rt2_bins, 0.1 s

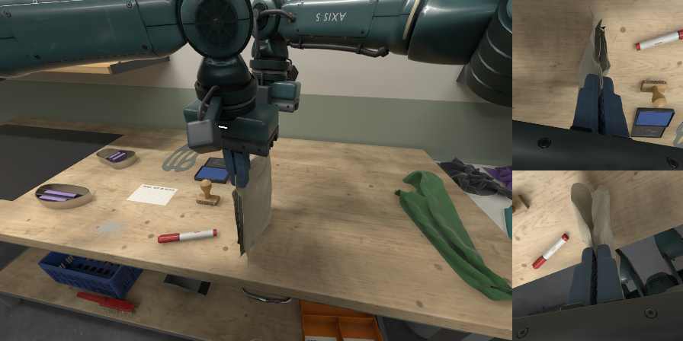R 499 -15 880, -14 5 -99, -37 -93 1, 3. L 385 27 878, 14 -5 -99, 38 93 1, 3. Base. Head 0 34. Camera 117 1 1075, 83 0 -56, 0 -100 0

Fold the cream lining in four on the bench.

0 131 125 128 128 128 116 242 135 129 128 128 128 116 255 128 128 128 128 128
